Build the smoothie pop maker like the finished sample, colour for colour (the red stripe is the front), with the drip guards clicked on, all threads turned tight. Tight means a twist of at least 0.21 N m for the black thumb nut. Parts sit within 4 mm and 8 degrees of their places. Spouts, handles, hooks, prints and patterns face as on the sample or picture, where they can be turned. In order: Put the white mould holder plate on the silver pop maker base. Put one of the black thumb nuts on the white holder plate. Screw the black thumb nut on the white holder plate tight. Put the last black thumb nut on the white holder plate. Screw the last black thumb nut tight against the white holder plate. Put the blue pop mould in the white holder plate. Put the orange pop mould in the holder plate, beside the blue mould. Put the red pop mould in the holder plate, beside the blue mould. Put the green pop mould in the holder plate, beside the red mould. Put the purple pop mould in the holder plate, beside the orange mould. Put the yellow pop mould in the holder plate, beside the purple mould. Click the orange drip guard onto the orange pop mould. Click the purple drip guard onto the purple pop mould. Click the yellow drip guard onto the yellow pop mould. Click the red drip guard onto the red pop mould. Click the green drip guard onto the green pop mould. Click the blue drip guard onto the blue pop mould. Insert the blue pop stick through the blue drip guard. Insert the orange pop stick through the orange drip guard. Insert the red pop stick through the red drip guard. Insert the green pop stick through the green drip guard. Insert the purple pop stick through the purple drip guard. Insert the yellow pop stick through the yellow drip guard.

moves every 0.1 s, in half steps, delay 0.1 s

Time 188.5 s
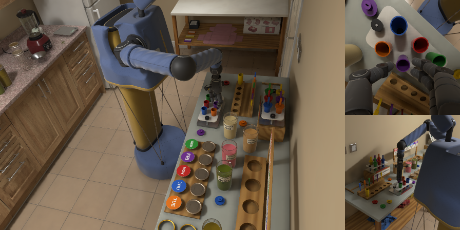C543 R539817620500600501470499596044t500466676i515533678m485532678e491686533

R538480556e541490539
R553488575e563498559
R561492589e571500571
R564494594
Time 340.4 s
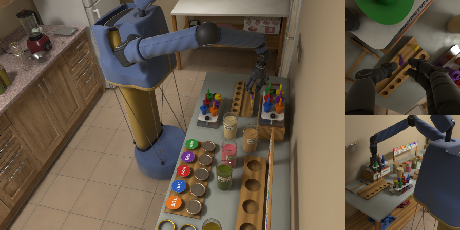C543 R601809627487599501410488459024t500476677i515522678m485523678e522675580

hold
hold
hold
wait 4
R497508503
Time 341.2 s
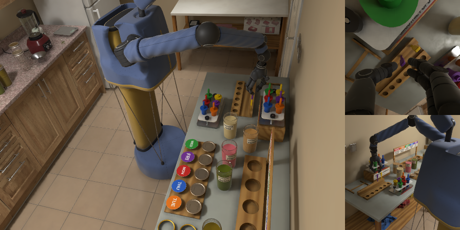C543 R601809627487599501409489459024t500476677i515522678m485523678e522675580

R497518503
R497534503498498501500
R497542503
R495538504
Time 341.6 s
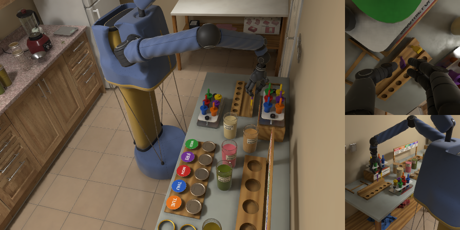C543 R600817627487599500410488458024t500476677i515522678m485523678e524679580

R497524503
R497510503
hold
hold
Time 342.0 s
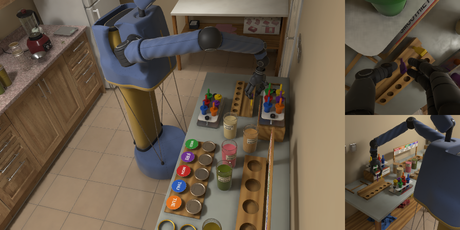C543 R600820627487599500410488458024t500476677i515522678m485523678e525681580

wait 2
Rt500513499m500491500
hold
Rt500512499m500490499
Rm500491498
